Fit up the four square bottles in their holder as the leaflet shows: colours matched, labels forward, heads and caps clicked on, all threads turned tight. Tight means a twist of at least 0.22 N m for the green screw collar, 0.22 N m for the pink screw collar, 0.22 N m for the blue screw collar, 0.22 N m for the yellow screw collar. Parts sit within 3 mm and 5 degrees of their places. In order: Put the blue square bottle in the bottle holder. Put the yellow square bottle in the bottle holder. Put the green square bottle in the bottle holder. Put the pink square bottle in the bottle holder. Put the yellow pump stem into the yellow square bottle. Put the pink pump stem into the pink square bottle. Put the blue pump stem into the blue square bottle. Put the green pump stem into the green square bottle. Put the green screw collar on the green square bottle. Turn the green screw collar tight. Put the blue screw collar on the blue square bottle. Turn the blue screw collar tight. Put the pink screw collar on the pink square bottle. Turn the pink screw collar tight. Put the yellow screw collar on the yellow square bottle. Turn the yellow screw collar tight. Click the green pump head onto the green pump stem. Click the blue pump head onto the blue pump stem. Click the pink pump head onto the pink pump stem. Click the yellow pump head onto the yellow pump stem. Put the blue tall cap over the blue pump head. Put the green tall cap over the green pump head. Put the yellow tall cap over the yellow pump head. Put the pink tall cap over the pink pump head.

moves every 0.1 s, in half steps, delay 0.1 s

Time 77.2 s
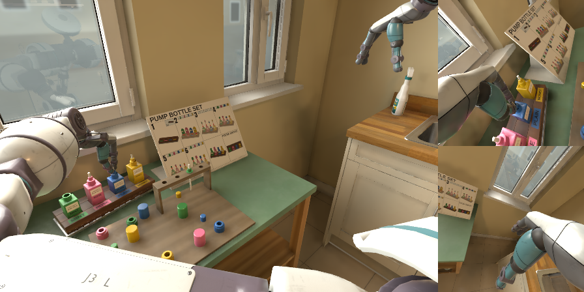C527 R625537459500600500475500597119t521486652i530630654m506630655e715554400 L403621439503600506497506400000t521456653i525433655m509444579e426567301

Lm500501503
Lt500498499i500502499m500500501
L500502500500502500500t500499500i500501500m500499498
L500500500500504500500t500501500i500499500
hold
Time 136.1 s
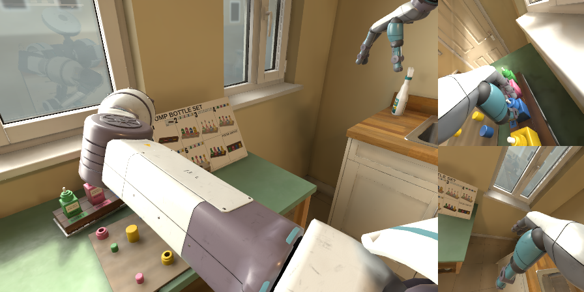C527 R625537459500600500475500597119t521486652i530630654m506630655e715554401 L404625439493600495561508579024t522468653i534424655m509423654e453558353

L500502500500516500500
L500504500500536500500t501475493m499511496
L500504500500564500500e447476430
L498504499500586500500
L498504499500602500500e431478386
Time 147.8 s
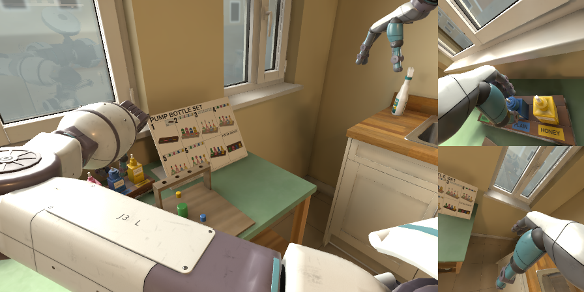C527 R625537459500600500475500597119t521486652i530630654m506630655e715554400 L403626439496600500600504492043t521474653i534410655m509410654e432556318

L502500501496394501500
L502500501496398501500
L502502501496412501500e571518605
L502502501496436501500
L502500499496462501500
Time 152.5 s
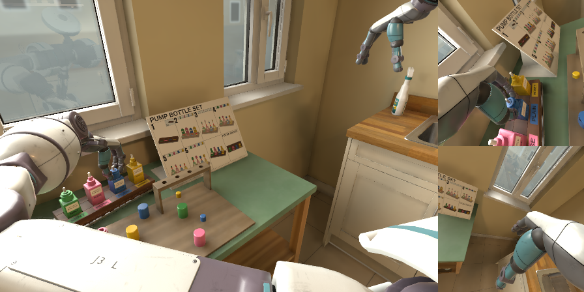C527 R625537459500600500475500597119t521486652i530630654m506630655e715554400 L404626440500600503484503401027t521468653i534420655m508421654e427564304

L500500500501490502500t500501500i500498500m500498500
L500500500501482502500t500504500i500494500m500494500
L500500500502470499500t501508500i500491500m500491500
L499500498500456500500t501506500
L499498498500446500500t500502500
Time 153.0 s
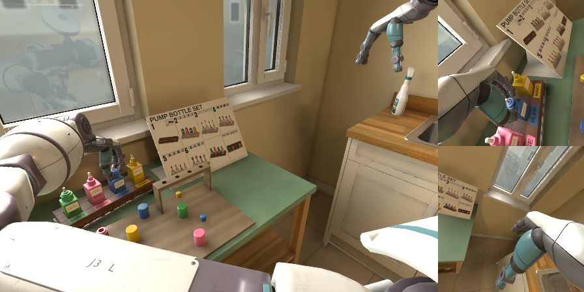C527 R625537459500600500475500597119t521486652i530630654m506630655e715554400 L404627439499600503499503400038t521472653i534414655m508414654e427563302

L501498498500440500500t500499500
L502500499501438502500m501500500
L500500500501434502500
L501500502501426502500
L501500502501416502500
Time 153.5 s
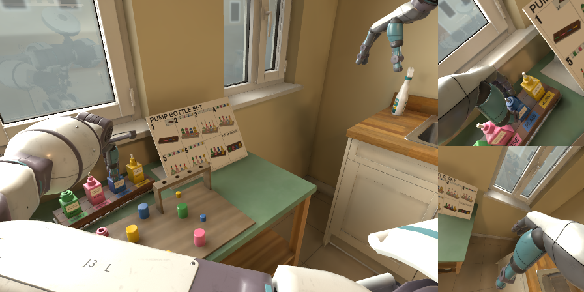C527 R625537459500600500475500597119t521486652i530630654m506630655e715554400 L404626439498600503550503413044t521474653i534410655m509410654e427560300

L501500502499406502500e519486569
L502500501498400501500
L503500503497394503500e540484607
L501502502497392503500e548488621
L501500504496392501500
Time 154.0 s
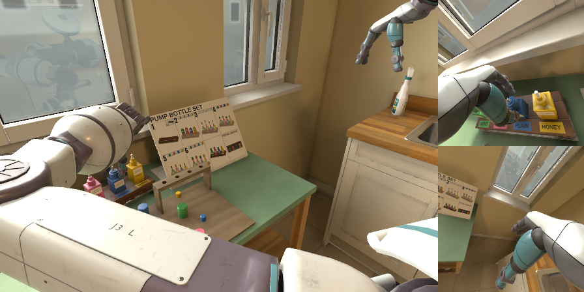C527 R625537459500600500475500597119t521486652i530630654m506630655e715554400 L404626439496600501598504480043t521474653i534410655m509410654e432557317

L501502502496394501500e566504625
L502502501494396502500
L502498501494412502500
L504502501496434499500
L504502499496460499500
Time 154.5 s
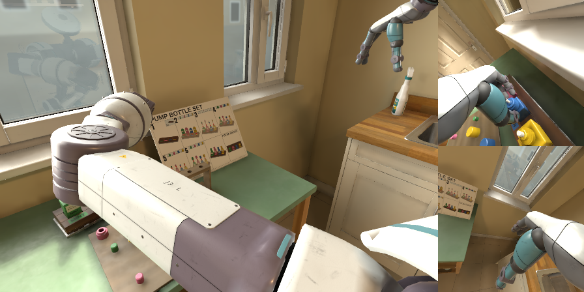C527 R625537459500600500475500597119t521486652i530630654m506630655e715554400 L404626439496600497576505565043t521474653i534410655m509410654e447559346

hold
L499500498498496501500
L500498500
hold
L502502501500502500500t500496500i500504500m500503501
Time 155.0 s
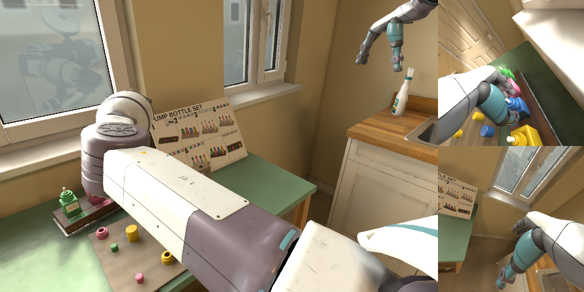C527 R625537459500600500475500597119t521486652i530630654m506630655e715554400 L404626439497600495563505578043t521474653i534410655m509410654e452561353

L500502500500504500500t500494500i500506500m500504501
L500500500500504500500i500506500m500505500
Lt500495500i500506500m500506500
Lt500496500i500506500m500506500
Lt500496500i500506500m500506500
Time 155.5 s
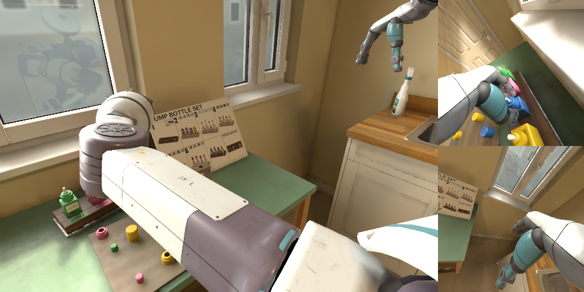C527 R625537459500600500475500597119t521486652i530630654m506630655e715554400 L404626439497600495565505576031t522468653i534417655m509416655e451561352

Lt500501500i499501500m500506500
Lt500491498i499504499m500504498
L500500500500508500500t501481495i499508497m499507496
L500500500500522500500e481488476
L499498498500548500500
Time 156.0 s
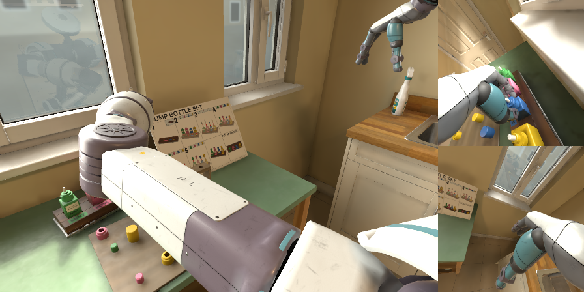C527 R625537459500600500475500597119t521486652i530630654m506630655e715554400 L404626439497600495566506575025t521466653i534421655m509421654e451561352

L499498496500576500500i498508498e440474413
L499498496502596499500i498509498
L499500496501606498500t502481494i498510497m500508497e431486378
L499500496501610498500t502478494i498512497m500509497
L499498498501612498500t502478493i498512496m500510496e447504378
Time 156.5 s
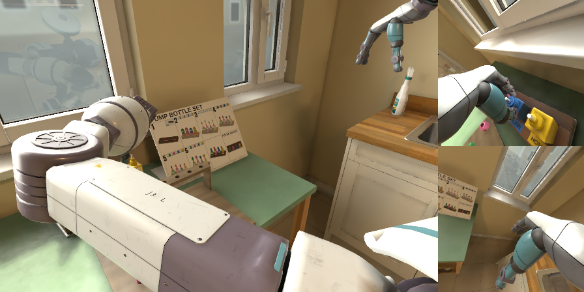C527 R625537459500600500475500597119t521486652i530630654m506630655e715554400 L404626439495600497598505517024t522465653i534420655m509421654e438556330

L501500498501610498500
L499498498503606497500e467512397
L499498496503598497500e477506417
L498498499503586497500
L498498501503576497500
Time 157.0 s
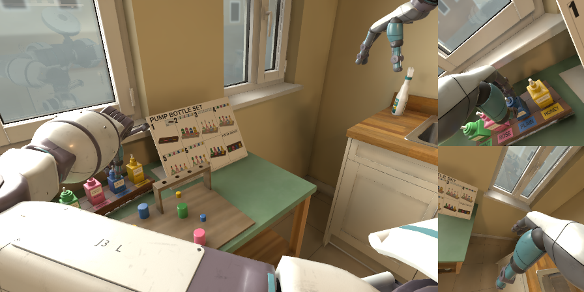C527 R625537459500600500475500597119t521486652i530630654m506630655e715554400 L404627439496600499571502429024t522465653i533420654m509421654e428558305

L498500501503568497500e493512475
L498500499503564497500
L496498499501562498500
L496500499501562498500
L499498502501556498500
